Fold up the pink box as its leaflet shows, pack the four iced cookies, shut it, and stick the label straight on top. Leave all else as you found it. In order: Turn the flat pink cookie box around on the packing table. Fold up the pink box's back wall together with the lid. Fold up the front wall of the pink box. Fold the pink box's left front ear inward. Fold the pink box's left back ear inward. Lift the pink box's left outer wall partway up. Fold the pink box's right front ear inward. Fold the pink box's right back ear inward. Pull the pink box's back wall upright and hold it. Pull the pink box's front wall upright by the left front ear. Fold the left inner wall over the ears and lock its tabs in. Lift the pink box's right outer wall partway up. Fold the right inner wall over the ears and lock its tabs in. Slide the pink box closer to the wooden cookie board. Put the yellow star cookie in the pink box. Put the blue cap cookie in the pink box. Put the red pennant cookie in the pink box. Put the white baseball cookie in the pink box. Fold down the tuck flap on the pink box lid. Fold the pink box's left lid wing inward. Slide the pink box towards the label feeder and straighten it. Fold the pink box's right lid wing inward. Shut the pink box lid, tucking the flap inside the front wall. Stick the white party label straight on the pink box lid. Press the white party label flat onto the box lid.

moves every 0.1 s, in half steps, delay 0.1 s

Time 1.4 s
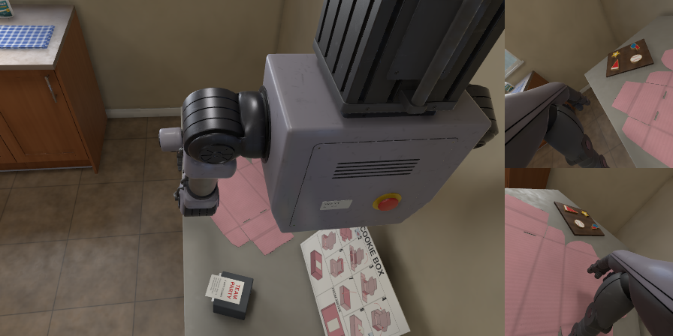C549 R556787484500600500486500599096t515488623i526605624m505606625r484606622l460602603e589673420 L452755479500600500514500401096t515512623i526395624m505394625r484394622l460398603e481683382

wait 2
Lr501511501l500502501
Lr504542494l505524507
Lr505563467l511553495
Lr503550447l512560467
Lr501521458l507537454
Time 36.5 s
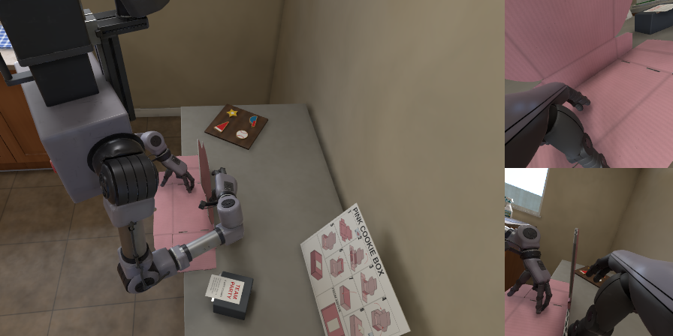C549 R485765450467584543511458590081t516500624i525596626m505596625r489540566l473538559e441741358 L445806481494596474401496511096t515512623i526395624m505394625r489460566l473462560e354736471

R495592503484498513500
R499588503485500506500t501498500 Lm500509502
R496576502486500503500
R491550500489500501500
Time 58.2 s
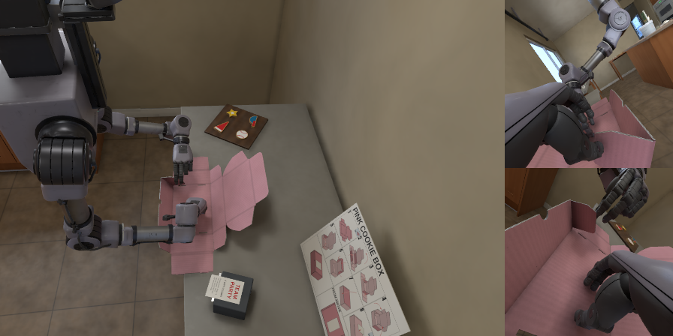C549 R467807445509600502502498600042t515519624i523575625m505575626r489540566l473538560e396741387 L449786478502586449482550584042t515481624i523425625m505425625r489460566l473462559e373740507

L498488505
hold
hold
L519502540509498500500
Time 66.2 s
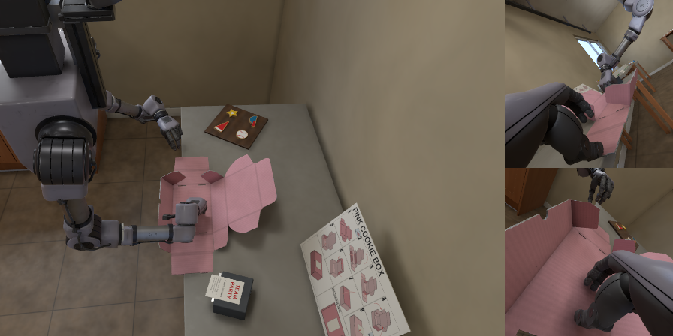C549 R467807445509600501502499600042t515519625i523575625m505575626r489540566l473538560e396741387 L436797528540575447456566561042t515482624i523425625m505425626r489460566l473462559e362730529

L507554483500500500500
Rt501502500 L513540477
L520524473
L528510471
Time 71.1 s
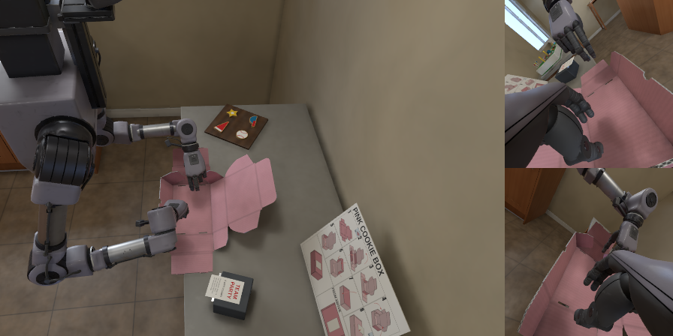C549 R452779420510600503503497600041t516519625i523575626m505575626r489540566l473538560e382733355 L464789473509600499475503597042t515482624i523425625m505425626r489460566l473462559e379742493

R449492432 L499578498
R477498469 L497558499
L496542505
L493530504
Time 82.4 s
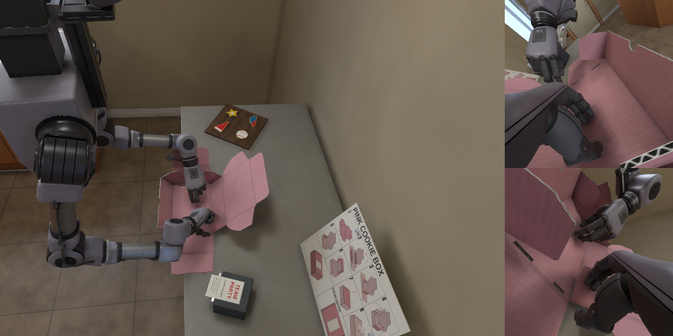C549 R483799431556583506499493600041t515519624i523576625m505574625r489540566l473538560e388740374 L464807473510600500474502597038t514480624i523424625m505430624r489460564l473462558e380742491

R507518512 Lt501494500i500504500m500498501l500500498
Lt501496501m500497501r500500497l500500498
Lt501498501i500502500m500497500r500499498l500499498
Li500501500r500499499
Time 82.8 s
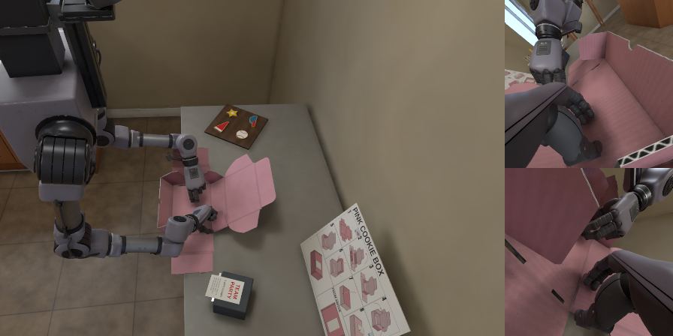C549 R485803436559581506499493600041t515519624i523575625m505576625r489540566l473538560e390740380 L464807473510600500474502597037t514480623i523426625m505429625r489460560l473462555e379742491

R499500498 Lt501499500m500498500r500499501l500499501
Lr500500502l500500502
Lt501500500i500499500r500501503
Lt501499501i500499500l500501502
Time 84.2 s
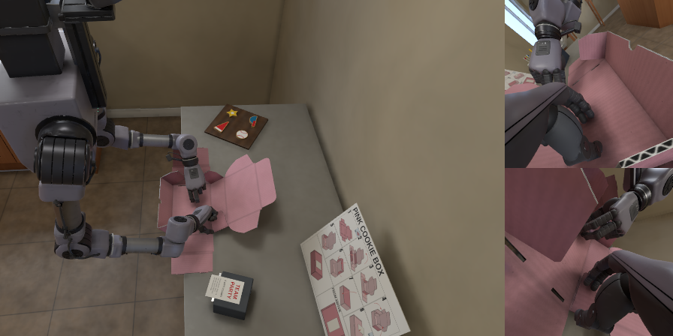C549 R485803436559581507499493600041t515519624i523575625m505575625r489540566l473538560e391740379 L464807473510600500474502597039t514480624i523426625m505426625r489459562l473462556e380742491

R484468479499500503500t500493500i501508500m500507500 Lt501500500l500500501
R476444468498500505500t500490500i501513500m500510500
R471426468t500489501i501516500m500511500 Ll500500501
R471418477500500504500t500489500i501511500m500511500 Lt501495501i500501501m500502500
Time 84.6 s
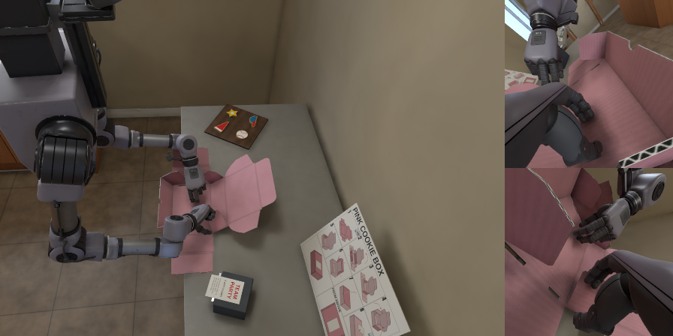C549 R482797432557582506499493600054t515513624i524582625m505581625r489540566l473538560e387739375 L464807473510600500474502597040t514481623i523426625m505425625r489459563l473462557e380742491

R474416485504500507500t500489500i501508500m500511500 Lt501492500i500502500m500503499r500500497l500500498
R482430487506504511500t500489500i501507500m500510500 Lt501493500
R491454487511506517500t500489500i501506501m500510500 Lt501495500i500502500m500501500
R498478488515510524500t500489499i501506500m500511500 Lt501497501i500501500m500499501r500499498l500499498
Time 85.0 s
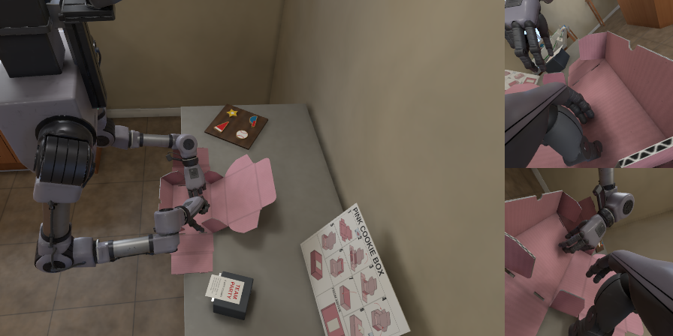C549 R477778429552585508502490599086t515497624i525598625m505597625r489540566l473538560e384737365 L464807473510600500474502597038t514480623i523426625m505428624r489459561l473462556e380742491

R505492488518512529500i501506499 Lt501498501
R506498490521512530500 Lt501499500m500499500r500500501
R506500490521512530500 Lm500499500l500500501
R505502488521512530500 Li500500501r500501502l500501502
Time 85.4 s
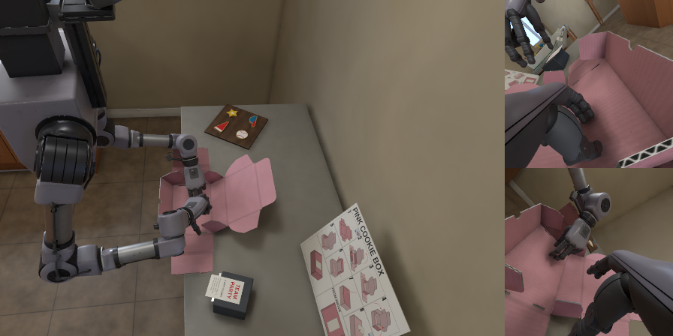C549 R477777427537592515512479597096t515489623i526604625m505606625r489540566l473538560e389737360 L464807473510600500474502597039t514480624i523426625m505427625r488458560l473461554e379742491

R507502487520512532500 Lt501498501i500499500r500501502
R507500487519512531500 Lt501497501i500500501
R506500490520512528500
R503502489521512530500
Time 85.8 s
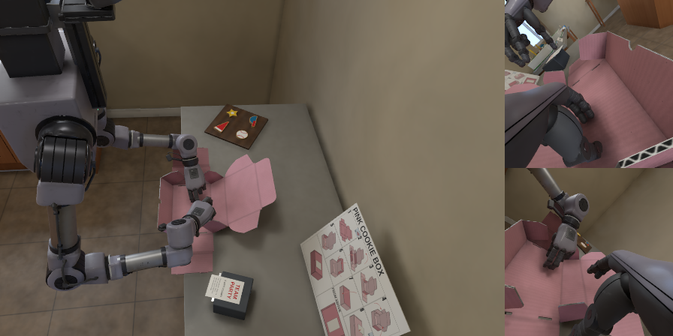C549 R478777425515595529528468590096t515488623i526605625m505606625r489540566l473538560e396737355 L464807473510600500474503597039t514480623i523426625m505426625r489460562l473462556e380742491

R505502488519512531500 Lt501498501
R507504487519512531500 Lt501499501i500499500
R505504488518512529500 Ll500500501
R503504489518512529500
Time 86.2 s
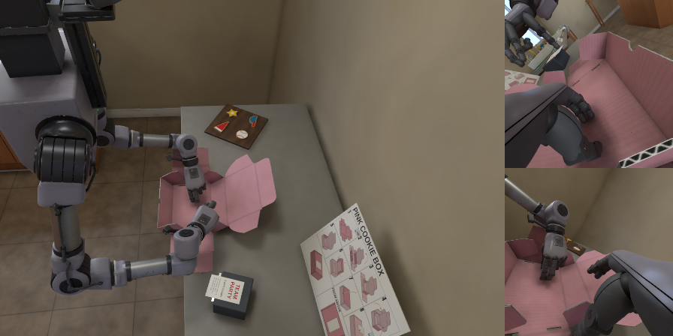C549 R479777424499591541542463583096t515488623i526605625m505606625r489540566l473538560e399737353 L464807473510600500474503597039t514480624i523427625m505426625r489460563l473462556e380742491

R503504489519512531500 Lm500499500r500500501
R505504488521512530500 Lt501500500l500500501
R505502488521512530500 Lr500500501
R503504489519512531500 Lr500500501
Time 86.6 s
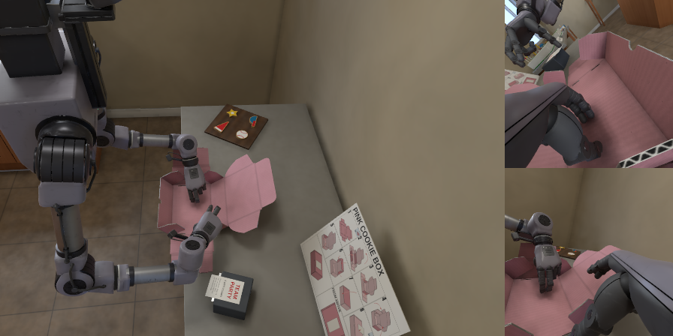C549 R479777423484582555557463573096t515488623i526605625m505606625r489540566l473538560e402737352 L464807473510600500474502597039t514480624i523426625m505426625r489460563l473462557e380742491

R503504489519512531500 Lt501498501
R502506487519514531500 Lt501496501i500501500m500502500r500500499l500500499
R502506487519514531500 Lr500499498
R501506488519512531500 Li500501500m500501500r500500497l500499498
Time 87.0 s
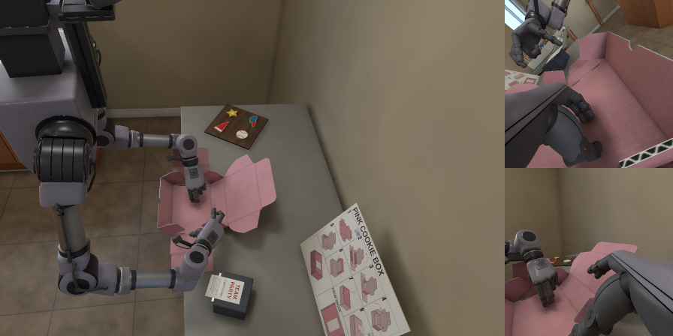C549 R480778421471565570574468560096t515488623i526605625m505606625r489540566l473538560e404737353 L464807473510600500474502597039t514480624i523426625m505426625r489460563l473462557e380742491

R503504489520512528500 Lt501498500r500500498
R503504489520512528500 Li500500501m500499500l500500499
R501506490519512531500 Lt501499500r500500501
R501506490519512531500 Lt501499501i500499500l500501501
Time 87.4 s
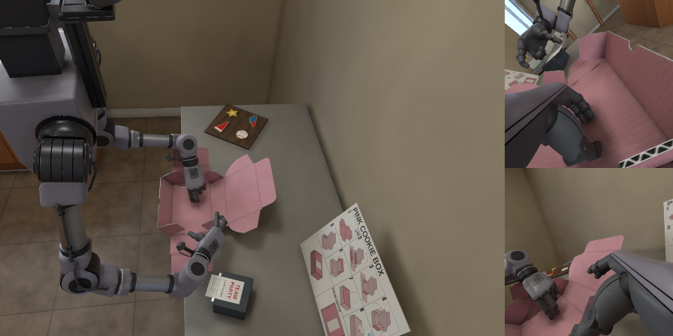C549 R480778419466549580583476550096t515488623i526605625m505606625r489540566l473538560e404738354 L464807473510600500474502597039t514480623i523427625m505427625r489460561l473461556e380742491

R500506491518512529500 Lm500499500r500500502
R500510496516510525500 Lt501499501l500500502
R498518508513508520500
R496524522509506513500 Lr500500501
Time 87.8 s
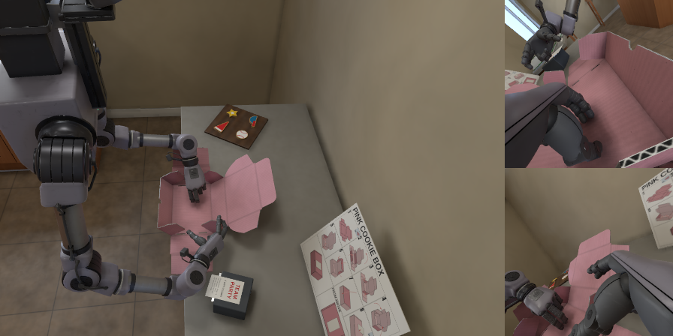C549 R481779419465528589591490540096t515488623i526605625m505606625r489540566l473538560e405739358 L464807473510600500474502597039t514480623i523426625m505426625r489460563l473462557e380742491

R494530535 Lt501498500i500500501m500501500
R494528535 Lt501497500i500501500r500500499l500500499
R495518521498500501500 Lr500500498l500500498
hold
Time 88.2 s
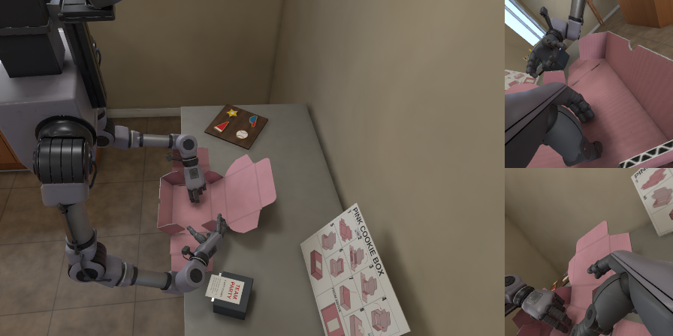C549 R480784425465524591592492537096t515488623i526605625m505606625r489540566l473538560e406740364 L464807473510600500474502597039t514480623i523427625m505426625r489460564l473462557e380742491

Li500501500
R499500498500500500500 Lm500501500
R499500498 Lt501496501r500499499
Ll500499499
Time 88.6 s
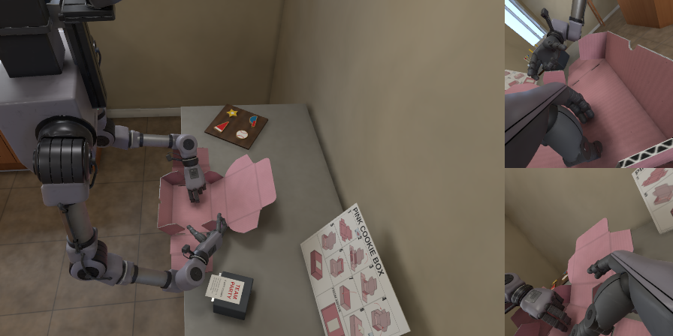C549 R480785426465524591592493537096t515488623i526605625m505606625r489540566l473538560e406741365 L464807473510600500474502597039t514480623i523426625m505427625r489460562l473462556e380742491

hold
Lt501498500
Lm500499500
Lt501499500l500501501
Lt501499501i500500501r500501501
R501512502 Lt501497501
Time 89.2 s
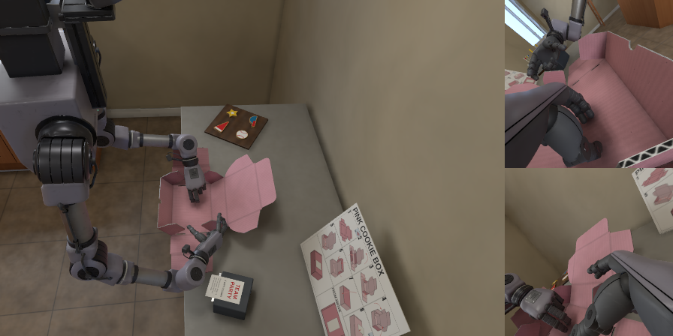C549 R480785426465524591592493537096t515488623i526605625m505606625r489540566l473538560e406741365 L464807473510600500474502597039t514480623i523426625m505427625r488459561l473462555e380742491

R504524507
R498526508
R485522501501498497500 Lt501498501
R475512495502498492500 Lt501499501
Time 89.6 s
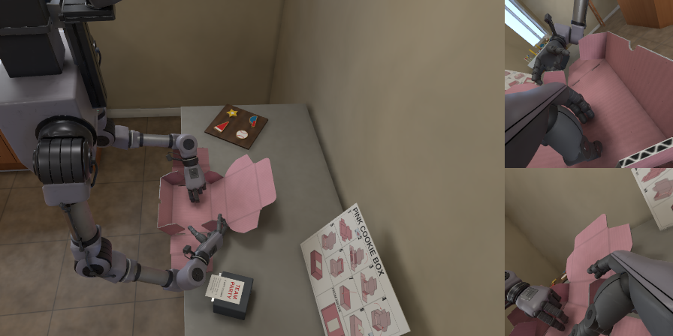C549 R479789428465524591592492538096t515488623i526605625m505606625r489540566l473538560e408741367 L464807473510600500474503597039t514480624i523426625m505426625r489460562l473462556e380742491

R469504494504498491500 Lr500500501l500500501
R465502494504498491500 Lt501500500i500499500m500499500
R463502495505498493500 Lr500500501l500500501
R463504495507498496500 Lr500500501l500500501
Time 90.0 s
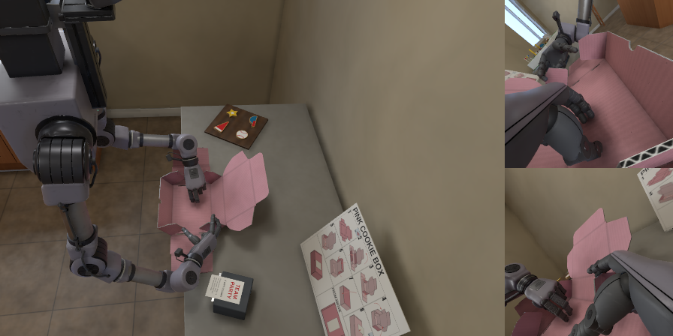C549 R473790427465523591591484539096t515488623i526605625m505607625r489540566l473538560e403741367 L464807473510600500474502597040t514481623i523427625m505426625r489460563l473462557e380742491

R462506493508498498500 Lr500500501
R464508492507496501500m500498500 Lt501497501i500500501m500501500
R464508492507496505500 Lt501496501r500500499l500500499
R465508494507496508500 Lr500500498
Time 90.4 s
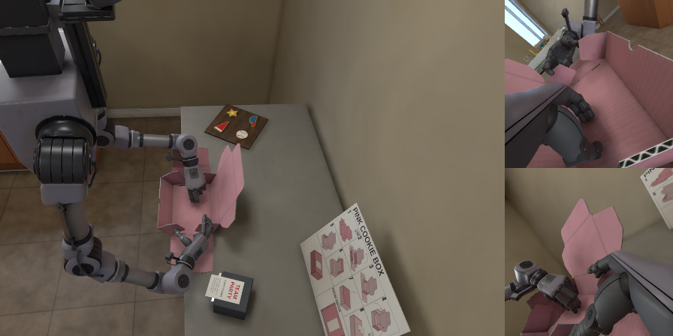C549 R466790426464519591590481539096t515488623i526605625m505607625r489540566l473538560e401741368 L464807473510600500474503597039t514481623i523427625m505426625r489460564l473462557e380742491

R466512496505498509500m500498501 Lt501497501
R475512495499498512500 Lt501498500i500499499
R482514496495498516500 Lt501499500
R489510497494500515500 Li500499500m500499500r500500501
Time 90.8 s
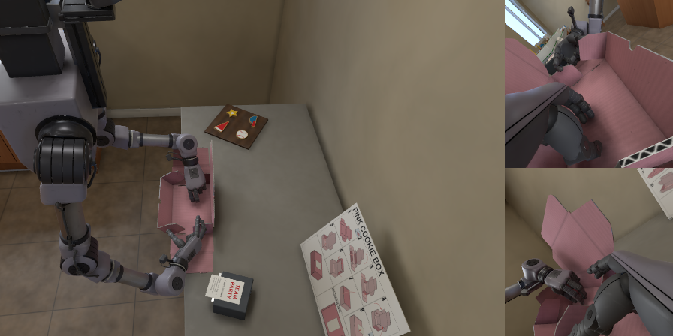C549 R460792426461514591590486541096t515488623i526605625m505606626r489540566l473538560e398741368 L464807473510600500474502597039t515480624i523426625m505426625r489460562l473462556e380742491

R494508497496500509500 Ll500500501
R495510496 Lt501497501i500501501m500501500
Lt501495500i500501500r500500499l500500499
Lr500499498
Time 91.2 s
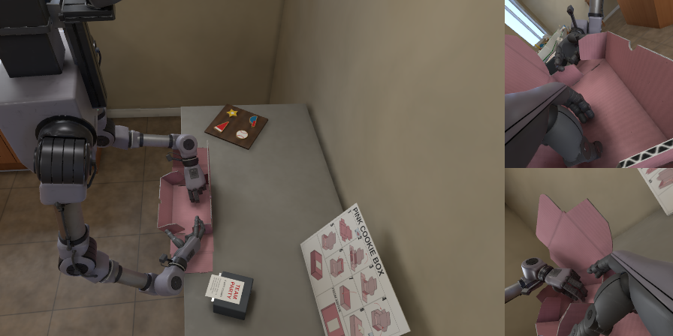C549 R460792426461514591590488541096t515488623i526605625m505607625r489540566l473538560e397740367 L464807473510600500474502597039t515480623i523427625m505426625r489460563l473462557e380742491

L492524498498500501500t501496500l500499498
Rm500497501 Lt501498501i500501500
Lm500499500
Rm500497500 Li500500501r500501501l500500501
Lt501499500l500501501
Rm500497500 Lm500499500r500501502l500501502
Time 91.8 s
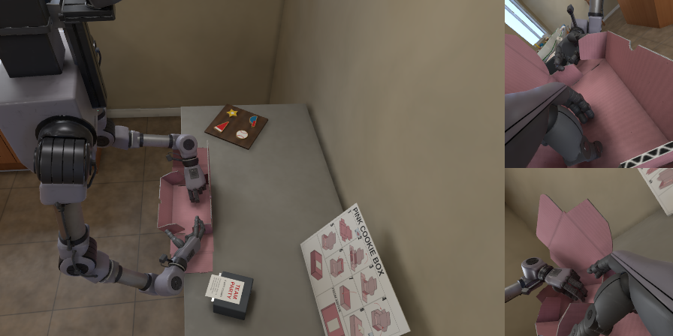C549 R460792426461514591590488541096t515488623i526605625m505606625r489540566l473538560e398740367 L464807473509600500474502597039t514481624i523427625m505426625r489459561l473461556e380742491

Li500499500
Lt501499501r500500502
Ll500500501
Lt501497501m500501500
Lt501496501i500501501r500500499l500500499
Rm500498501 Li500501500m500502500r500499498
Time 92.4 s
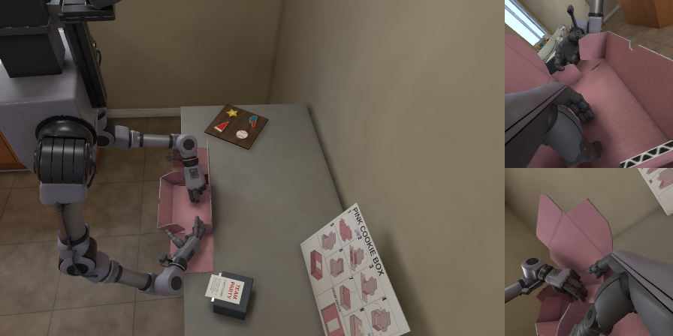C549 R460792426461514591590488541096t515488623i526605625m505606625r489540566l473538560e398740367 L464807473509600500474502597039t514480623i523426625m505426625r489460564l473462558e380742491

Lm500501500r500500497l500500498
Lt501498500i500499500r500500498
Rm500497501 Lm500499500
Lt501499500r500500501
Ll500500501
Lt501499501m500499500r500500502
Ll500500502
